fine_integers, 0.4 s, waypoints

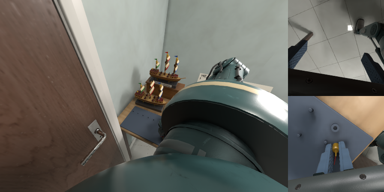R 174 -359 24, 0 0 -100, -87 49 0, 13. L 76 426 76, -1 1 -100, -1 -100 -1, 110. Base. Head -49 41. Camera 85 -63 621, 49 -57 -66, -75 -66 0
17430,-35907,2404,-15901,27051,8,1292,7576,42585,7625,-31269,120,167,11000,0,0,0,-8539,7222

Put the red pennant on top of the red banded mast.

18233,-36508,7365,-15382,27441,-21,1025,7573,42588,7624,-31269,120,168,11000,-21,3,0,-8535,7219
